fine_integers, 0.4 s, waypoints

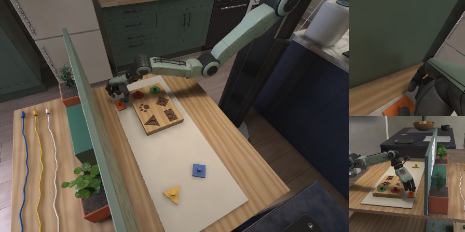R 687 -473 56, 25 3 -97, 9 -100 0, 22, tips 22 28 128, 23 85 131, 8 53 90, -13 49 80. Base. Camera 1073 103 748, -54 -32 -78, -57 82 6
68691,-47349,5551,-30966,-1406,-3969,2174,2206,2791,12845,2279,8488,13053,822,5261,8964,-1347,4853,7963,0,0,0

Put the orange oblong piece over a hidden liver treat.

68687,-47326,4305,-31024,-1415,-4088,1815,2206,3140,12845,2279,8138,13053,824,5266,8898,-1345,4853,7974,-2,1,-1
